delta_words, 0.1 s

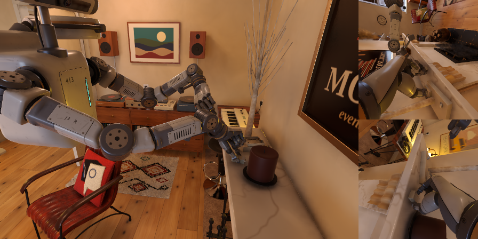R 218 390 587, 54 81 -22, 40 -2 92, 13, tips 15 26 124, 15 62 125, 6 45 63, -10 43 56, -22 42 51. L 138 291 733, 61 75 -27, 40 0 92, 43, tips 15 -7 124, 15 -87 125, 6 -44 74, -10 -40 66, -21 -39 59. Camera 408, 0 39 92, 100 -1 0

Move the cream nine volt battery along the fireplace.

R down 2 tipaway 0 open 3t500497500i500503500m500500500r500500500l500499500 L right 0 open 1t500499500i500500500m500500500l500500500
